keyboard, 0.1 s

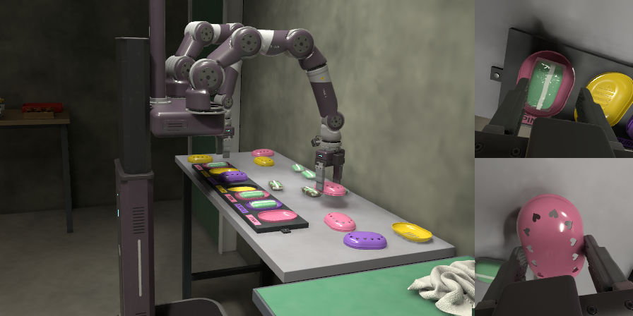R 321 449 1514, 1 100 0, -80 1 -60, 72. L -51 446 1936, 0 100 0, 44 0 -90, 61. Base. Camera 520, 1 23 97, 100 -3 0

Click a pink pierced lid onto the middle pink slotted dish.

R> a21 r1 w1 q5 x3 L> d23 s2 q4 z5
